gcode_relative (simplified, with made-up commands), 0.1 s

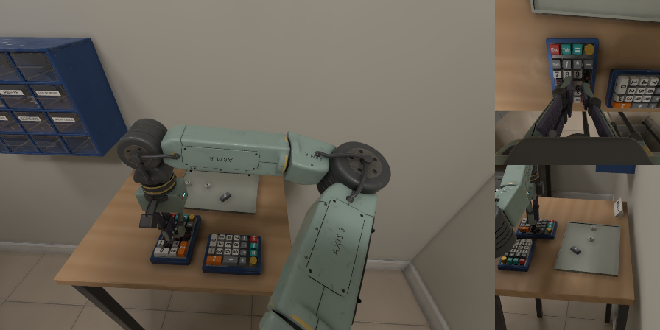R 563 137 67, 0 0 -100, -14 -99 0, 15. Base. Camera 242 -8 510, 78 -8 -62, -10 -100 0

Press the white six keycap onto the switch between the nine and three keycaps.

G91 G1 X0.0 Y0.0 Z0.0 A0.0 B0.0 C0.0 S9.9
